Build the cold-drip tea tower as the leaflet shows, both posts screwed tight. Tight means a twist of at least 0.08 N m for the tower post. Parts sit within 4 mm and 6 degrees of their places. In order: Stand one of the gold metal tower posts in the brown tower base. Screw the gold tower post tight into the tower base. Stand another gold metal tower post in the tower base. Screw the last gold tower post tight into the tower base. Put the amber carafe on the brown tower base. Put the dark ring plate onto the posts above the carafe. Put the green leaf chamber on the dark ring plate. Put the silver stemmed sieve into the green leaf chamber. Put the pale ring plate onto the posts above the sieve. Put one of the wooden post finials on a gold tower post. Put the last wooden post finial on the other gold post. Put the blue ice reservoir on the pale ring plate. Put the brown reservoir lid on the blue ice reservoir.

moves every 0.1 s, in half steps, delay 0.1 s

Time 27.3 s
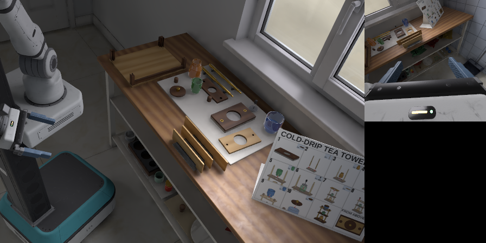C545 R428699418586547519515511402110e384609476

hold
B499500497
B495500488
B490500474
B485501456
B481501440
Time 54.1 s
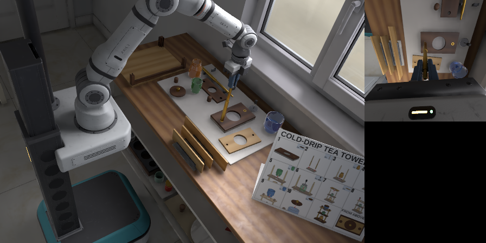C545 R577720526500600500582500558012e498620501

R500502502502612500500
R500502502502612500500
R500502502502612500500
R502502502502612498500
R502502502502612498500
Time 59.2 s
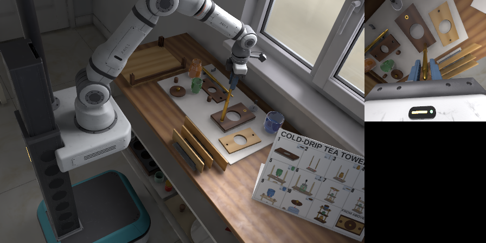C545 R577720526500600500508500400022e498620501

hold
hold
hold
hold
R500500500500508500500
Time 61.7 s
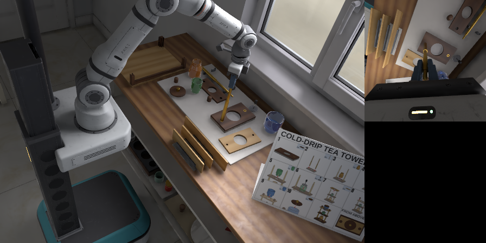C545 R577720526500600500549500587012e498620501

R500502500502622500500
R500502500500622500500
R500502500500622500500
R500502500502620500500
R500502500502622500500
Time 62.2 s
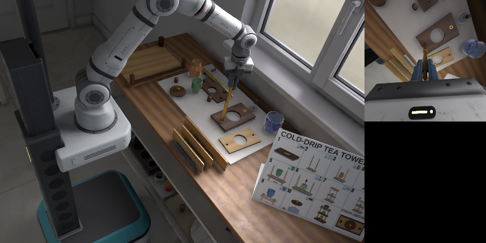C545 R577720526500600500600500502012e498620501

R500502500500622500500
R500502500500622500500
R500502500500612500500
R500502500500574500500
R500502500500532500500
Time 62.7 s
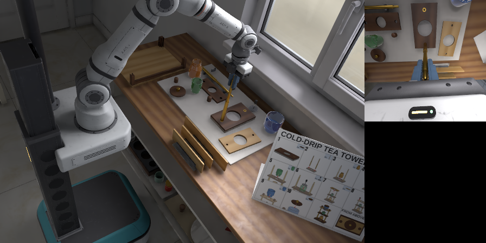C545 R577720526500600500556500417012e498620501

hold
hold
R500502500500500500510
hold
hold
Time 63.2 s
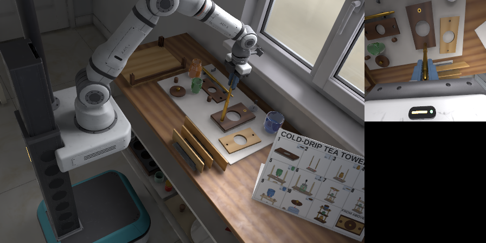C545 R577720526500600500549500413012e498620501

hold
R500500500500490498500
R500498500500452498500
R500498500500410500500
R500498500500384500500
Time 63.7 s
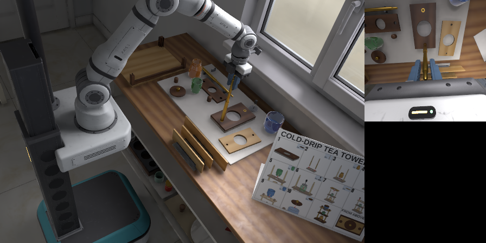C545 R577721526500600500566500425022e498620501

R500498498500380500500
R500498498500380500500
R500498500500380500500
R500500500500378500500
R498500500500378500500
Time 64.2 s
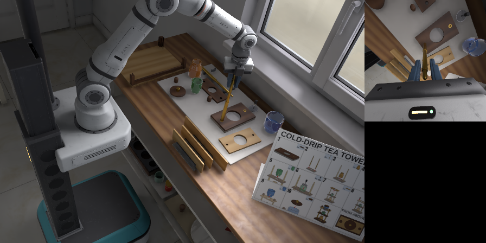C545 R577720526500600501598500518022e498620501

R498500500498380500500
R500500500498380500500
R500500500500378500500
R500500500500378500500
R500500500500380500500
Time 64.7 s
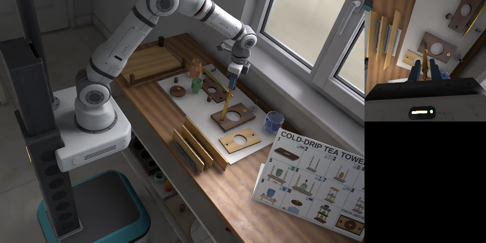C545 R577721526500600500533500594022e498620501

R500500500500380500500
R500500500500378500500
R500498498500378500500
R500498500498378498500
R500500500498380498500
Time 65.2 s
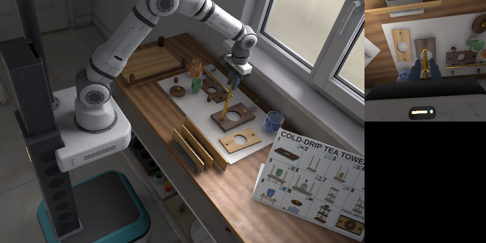C545 R577720526500600501435499576022e498620501

R498500500500380500500
R500500500500380500500
R500500500500378500500
R500500500498378500500
R500498500498380500500
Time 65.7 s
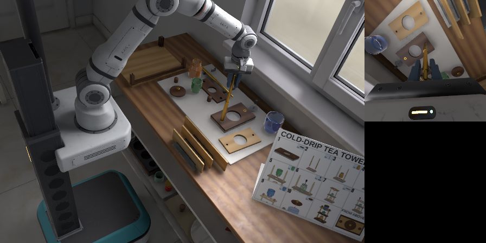C545 R577721526500600500401500483022e498620501

R500498500500380500500
R500500500500378500500
R500500500500378500500
R500500500500380500500
R500500500500388500500
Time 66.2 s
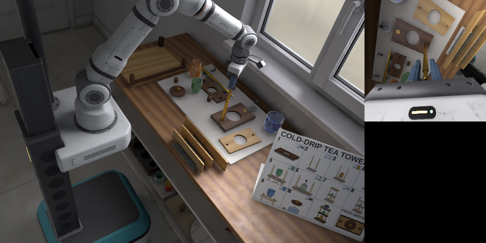C545 R577720526500600500465500406022e498620501

R500500498500426500500
R500500500500468500500
hold
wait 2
R498500498500500500479
hold
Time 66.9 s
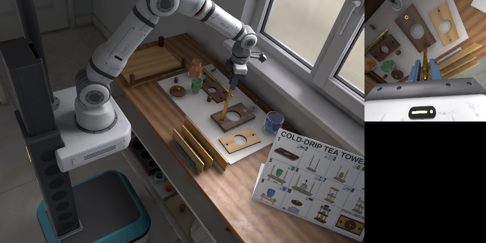C545 R577721526500600500508500400022e498620501

R500498500
hold
hold
hold
R500500500500524500500
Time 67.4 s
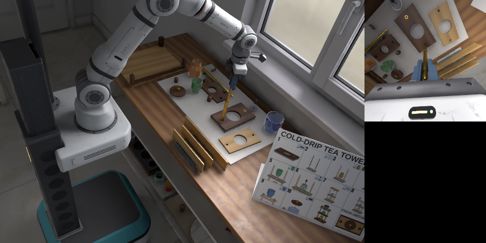C545 R577721526500600500508500400012e498620501

R500500500500570500500
R500500500500606500500
R500502500500618500500
R500502500500620500500
R500502500500620500500
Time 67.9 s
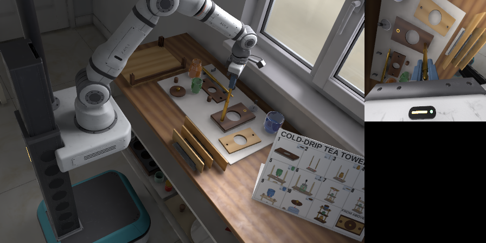C545 R577721526500600500450500413012e498620501

R500502500500622500500
R500502500500622498500
R500502500500622498500
R500502500502620500500
R500502500502620500500
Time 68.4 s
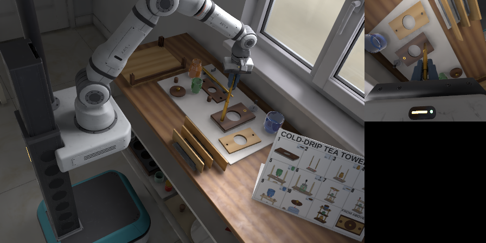C545 R577721526500600500400500500012e498620501

R500502500502622500500
R500502500500622500500
R500502500500620500500
R500502500500620500500
R500502500502620500500
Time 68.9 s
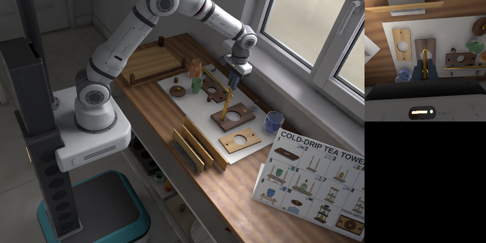C545 R577721526500600500449500586012e498620501

R500502500500622500500
R500502500500622500500
R500502500500622500500
R500502500500620500500
R500502500500620500500
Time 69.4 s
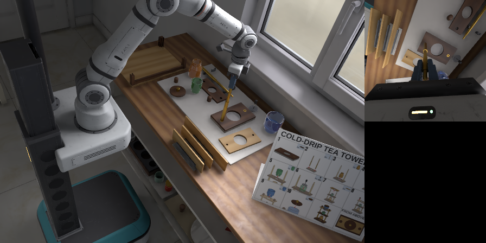C545 R577721526500600500549500587012e498620501

R500502500500622500500
R500502500500622498500
R500502500500620500500
R500502500500620500500
R500502500500622500500
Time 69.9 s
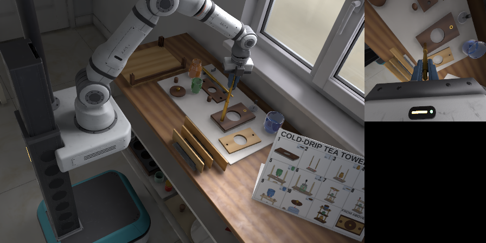C545 R577721526500600500600500502012e498620501

R500502500500622500500
R500502500500622500500
R500502500500596498500
R500502500500552498500
hold
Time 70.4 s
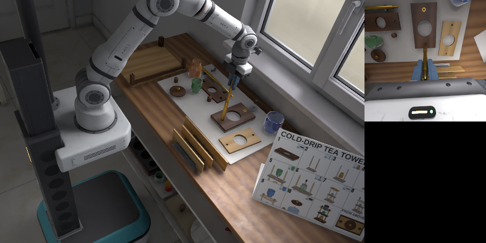C545 R577721526500600500556500417012e498620501

hold
hold
R500502500500498500510
hold
hold
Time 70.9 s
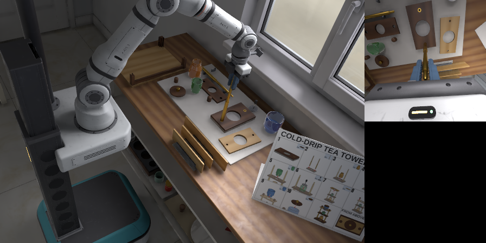C545 R577721526499600500550500414019e499620501

R500498500
R500498500500476498500
R500498500500432498500
R500498500500394500500
R500498500500380500500
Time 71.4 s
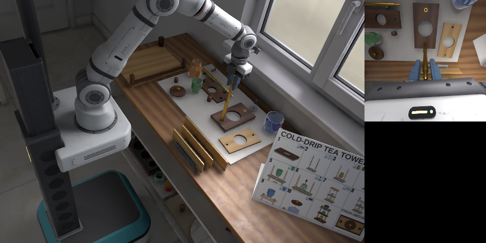C545 R577721526500600500573500432022e498620501

R500498500500378500500
R500500498500380500500
R500498500500380500500
R500500500500380500500
R500500500500378500500
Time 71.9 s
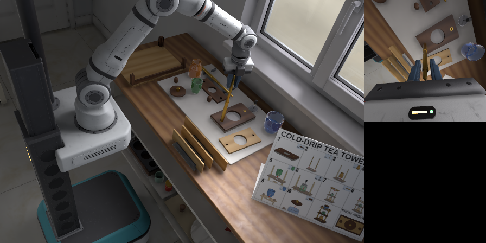C545 R577721526500600501596500529022e498620501

R500500500498378500500
R500500500498378500500
R500500500500378500500
R498500498500380500500
R500498498500380500500
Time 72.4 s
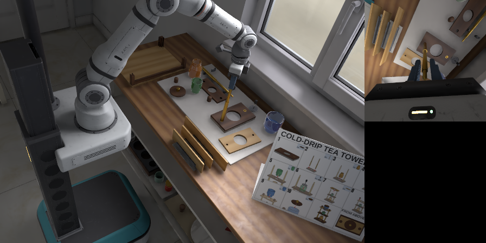C545 R577721526500600500523500597022e498620501

R500498500500380500500
R500500502500378500500
R500500500500378500500
R500500500498378498500
R500500500498380498500
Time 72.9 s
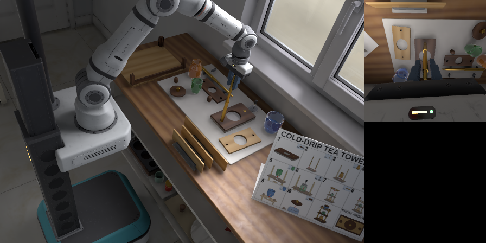C545 R577721526500600501428499569022e498620501

R498500500500380500500
R500500500500380500500
R500500498500378500500
R500500500498378500500
R500498500500380500500
